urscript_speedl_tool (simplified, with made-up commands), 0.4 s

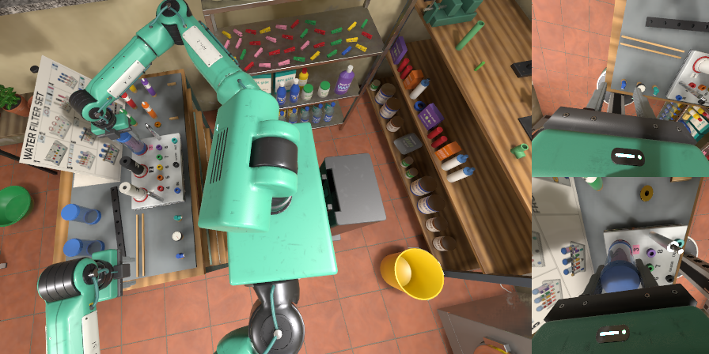R -535 801 421, 0 100 0, 96 0 27, 56. L -390 706 -44, 0 100 0, -21 0 98, 50. Base. Camera 1836, -1 95 31, 100 1 0

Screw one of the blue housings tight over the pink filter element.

right: speedl(in_tool([0.001, 0.000, 0.001, 0.01, 0.00, 1.96]), a=5)
right: rq_move(148)
left: speedl(in_tool([0.000, 0.000, 0.000, 0.00, 0.00, 0.00]), a=5)
left: rq_move(140)
set_base([0.000, 0.000, 0.000])
